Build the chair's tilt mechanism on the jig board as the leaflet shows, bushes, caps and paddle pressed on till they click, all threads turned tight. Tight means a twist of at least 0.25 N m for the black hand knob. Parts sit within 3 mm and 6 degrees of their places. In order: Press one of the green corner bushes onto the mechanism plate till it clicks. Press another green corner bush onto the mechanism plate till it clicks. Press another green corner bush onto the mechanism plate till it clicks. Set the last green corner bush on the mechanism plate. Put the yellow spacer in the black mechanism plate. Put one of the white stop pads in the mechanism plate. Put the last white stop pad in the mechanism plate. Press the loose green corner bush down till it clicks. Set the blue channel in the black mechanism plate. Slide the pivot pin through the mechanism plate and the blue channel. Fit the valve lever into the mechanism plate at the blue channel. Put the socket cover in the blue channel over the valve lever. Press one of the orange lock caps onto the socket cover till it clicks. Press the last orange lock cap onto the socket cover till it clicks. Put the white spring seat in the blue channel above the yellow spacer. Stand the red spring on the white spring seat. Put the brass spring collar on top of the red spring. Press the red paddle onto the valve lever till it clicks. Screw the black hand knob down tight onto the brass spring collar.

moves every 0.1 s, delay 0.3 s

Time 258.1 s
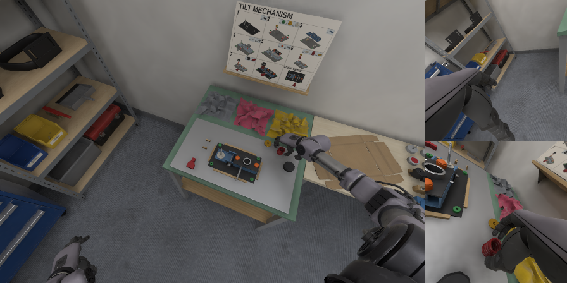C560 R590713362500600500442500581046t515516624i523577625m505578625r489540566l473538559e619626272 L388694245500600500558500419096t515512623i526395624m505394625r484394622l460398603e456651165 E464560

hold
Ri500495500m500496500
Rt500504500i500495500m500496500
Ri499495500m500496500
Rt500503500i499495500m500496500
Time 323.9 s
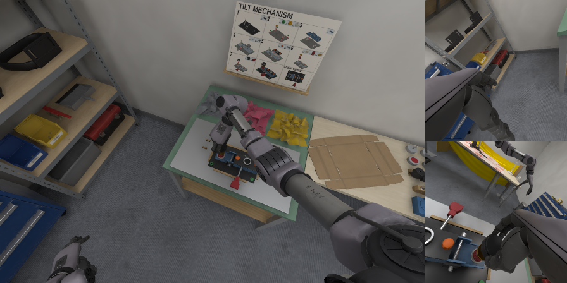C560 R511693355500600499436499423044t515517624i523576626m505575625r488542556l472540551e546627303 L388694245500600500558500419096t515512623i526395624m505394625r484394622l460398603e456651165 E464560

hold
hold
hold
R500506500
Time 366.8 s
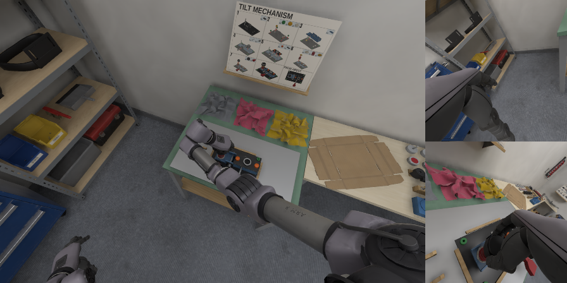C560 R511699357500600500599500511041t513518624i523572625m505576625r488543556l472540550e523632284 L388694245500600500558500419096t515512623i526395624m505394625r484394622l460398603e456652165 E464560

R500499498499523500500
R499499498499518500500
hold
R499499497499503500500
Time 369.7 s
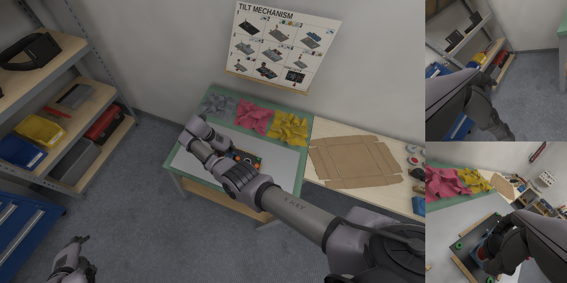C560 R511699356500600500599500487062t515508624i524585625m505586625r489540566l473538559e520625291 L388694245500600500558500419096t515512623i526395624m505394625r484394622l460398603e456651165 E464560

R500477500
R500468500m500499500
R500464500m500499500
R500467500
R500473500
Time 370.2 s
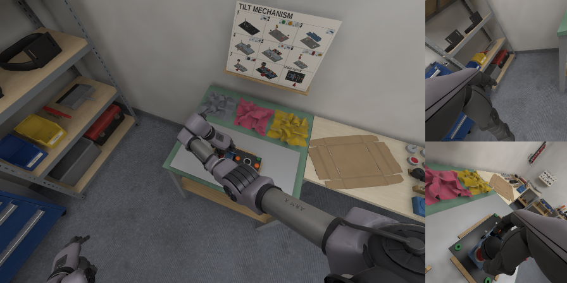C560 R511694356500600500599500487061t515509624i524585625m505585625r489540566l473538559e521627289 L388694245500600500558500419096t515512623i526395624m505394625r484394622l460398603e456651165 E464560

R500486500
R500495500
hold
hold
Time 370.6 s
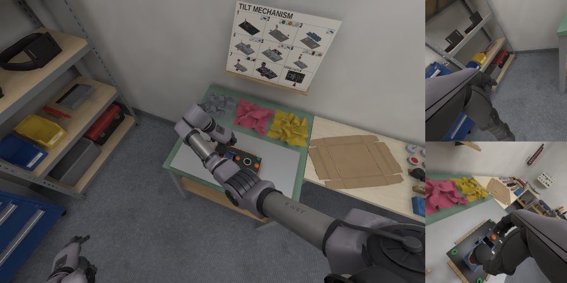C560 R511680356500600500599500487060t515509624i524585625m505585625r489540566l473538559e522629287 L388694245500600500558500419096t515512623i526395624m505394625r484394622l460398603e456651165 E464560

R511507495500491500500t500499500i500501500m500501500
R524514489500480500500t500495500i500505500m500505500
R536522483500473500500t500494500m500506500
R540524482500470500500i500504500
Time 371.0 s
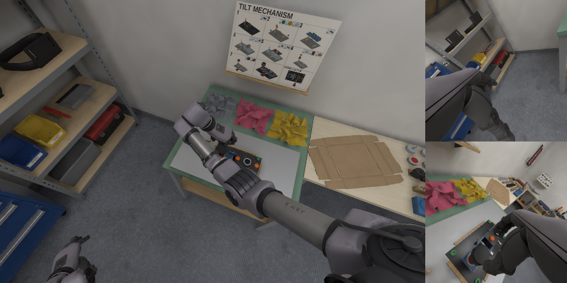C560 R511679356500600500599500487060t515509624i524585625m505584625r489540566l473538559e522629287 L388694245500600500558500419096t515512623i526395624m505394625r484394622l460398603e456651165 E464560

R541525482501468500500
R542526482501467500500
R541525482500468500500
R541525482500468500500
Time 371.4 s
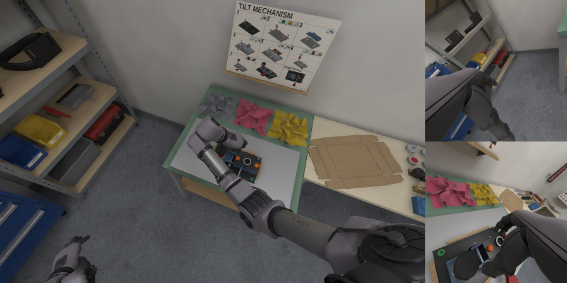C560 R524686350500600499597500523070t515504624i524589625m505590625r489540566l473538559e536644272 L388694245500600500558500419096t515512623i526395624m505394625r484394622l460398603e456651165 E464560

R538528483501470500500
R532530486500474500500
R520529491500483500500
R510525496500492500500
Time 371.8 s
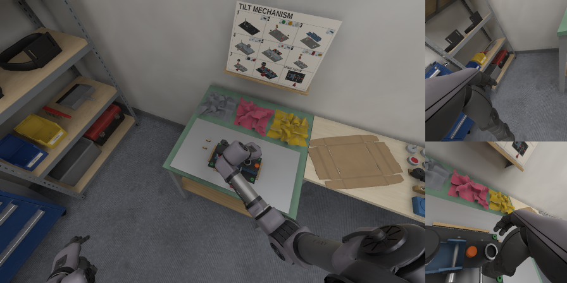C560 R542698343500600500575500566072t515503624i524590625m505590625r489540566l473538559e560653252 L388694245500600500558500419096t515512623i526395624m505394625r484394622l460398603e456651165 E464560

R503515498
hold
hold
hold
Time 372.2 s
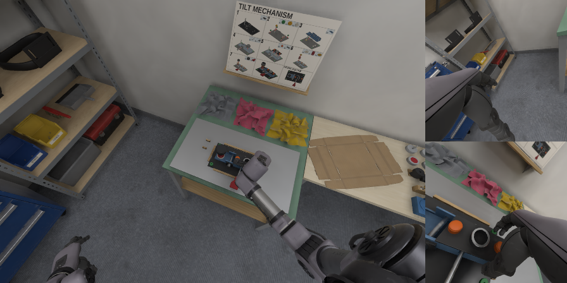C560 R552710338500600500554500584072t515503624i524590625m505590625r489540566l473538559e574653244 L388694245500600500558500419096t515512623i526395624m505394625r484394622l460398603e456651165 E464560

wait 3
R501500503
R502500505
R502500504
R501500502
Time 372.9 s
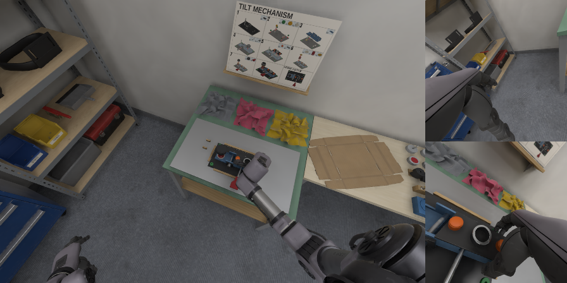C560 R552711338500600500554500584072t515503624i524590625m505590625r489540566l473538559e575653244 L388694245500600500558500419096t515512623i526395624m505394625r484394622l460398603e456651165 E464560

R500500502
Rt500501501
hold
hold
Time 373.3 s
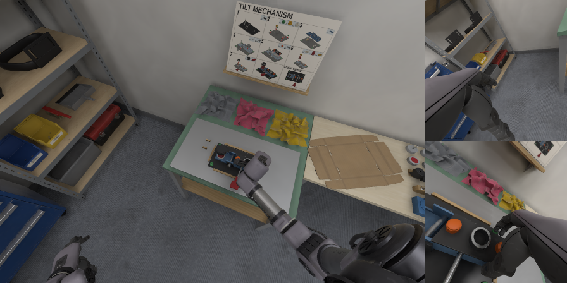C560 R553711339500600499554500584072t515502624i524590625m505590625r489540566l473538559e575653245 L388694245500600500558500419096t515512623i526395624m505394625r484394622l460398603e456651165 E464560

Rt500503500
hold
Rt501503500
Rt501503500
hold
Rt501504500
hold
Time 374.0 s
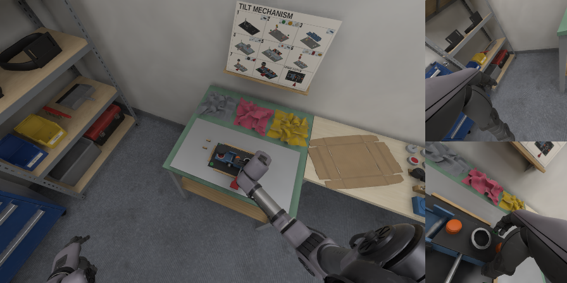C560 R552711340500600500554500584072t515502624i524590625m505590625r489540566l473538559e575653246 L388694245500600500558500419096t515512623i526395624m505394625r484394622l460398603e456651165 E464560

hold
R501500502
hold
R501499503
Rt501505501
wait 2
Rt501506500
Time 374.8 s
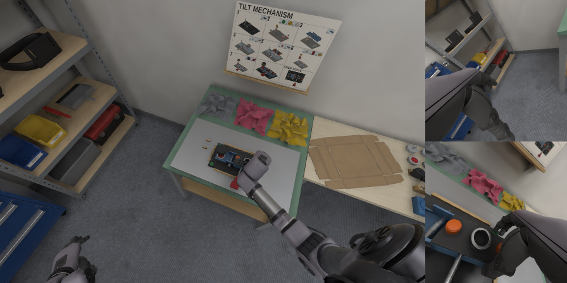C560 R553711340500600499554500584073t515502624i524590625m505590625r489540566l473538559e575653246 L388694245500600500558500419096t515512623i526395624m505394625r484394622l460398603e456651165 E464560

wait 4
R500500499
R499498497t501506501
R499492498
R499484499
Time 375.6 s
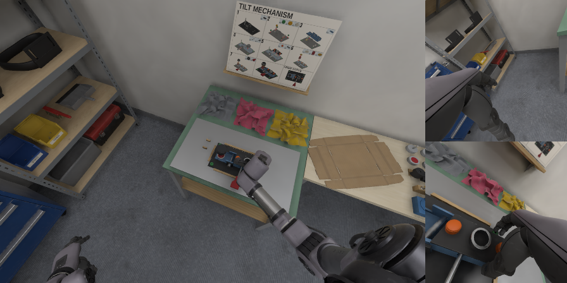C560 R553711340500600499554500584072t515503624i524590625m505590625r489540566l473538559e575653246 L388694245500600500558500419096t515512623i526395624m505394625r484394622l460398603e456651165 E464560

R500471500
R500459500t500501500
R500454500500500500500t499497499
R500454500t499496499
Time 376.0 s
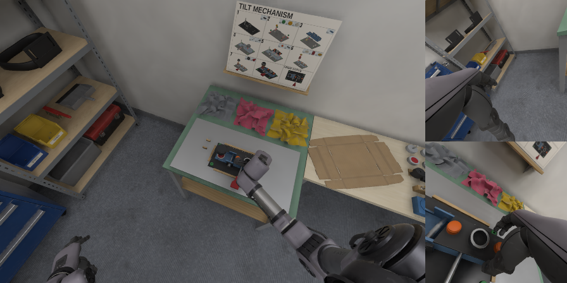C560 R552708339500600500554500584068t516506625i524590625m505590625r489540566l473538559e575653245 L388694245500600500558500419096t515512623i526395624m505394625r484394622l460398603e456651165 E464560

R500459500
R500468500t500498500
R500483500
Rt500499500
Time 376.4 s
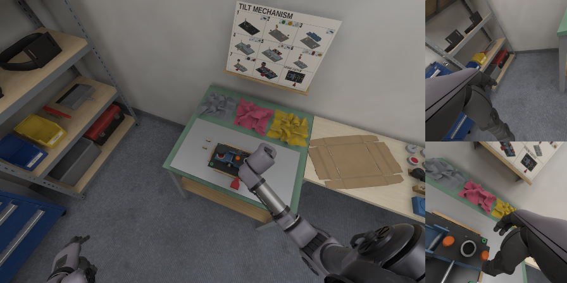C560 R552689339500600500554500584069t515506624i524590625m505590625r489540566l473538559e578652246 L388694245500600500558500419096t515512623i526395624m505394625r484394622l460398603e456651165 E464560

R500500500
hold
R500500500
hold
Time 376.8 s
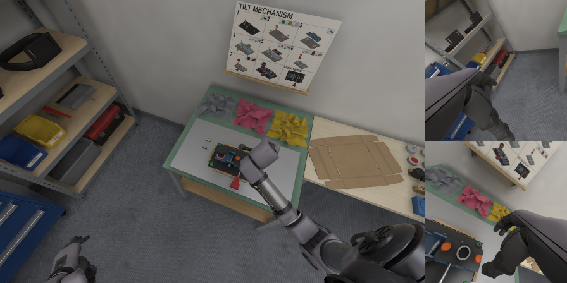C560 R552680339500600500554500584071t515504624i524590625m505590625r489540566l473538559e578652249 L388694245500600500558500419096t515512623i526395624m505394625r484394622l460398603e456651165 E464560

hold
hold
hold
hold
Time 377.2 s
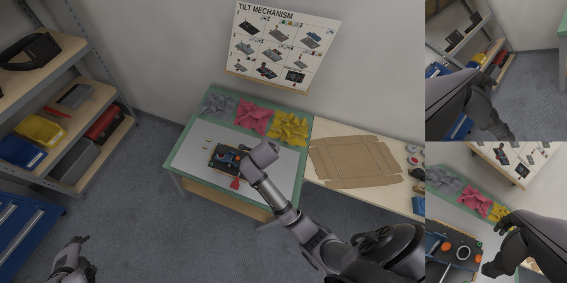C560 R552680339500600500554500584072t515503624i524590625m505590625r489540566l473538559e578652249 L388694245500600500558500419096t515512623i526395624m505394625r484394622l460398603e456651165 E464560

hold
hold
hold
hold
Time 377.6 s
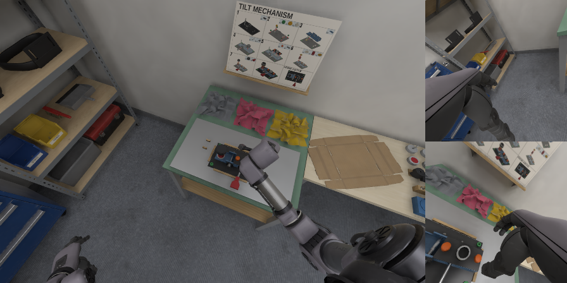C560 R552680339500600500554500584072t515503624i524590625m505590625r489540566l473538559e578652249 L388694245500600500558500419096t515512623i526395624m505394625r484394622l460398603e456651165 E464560

done
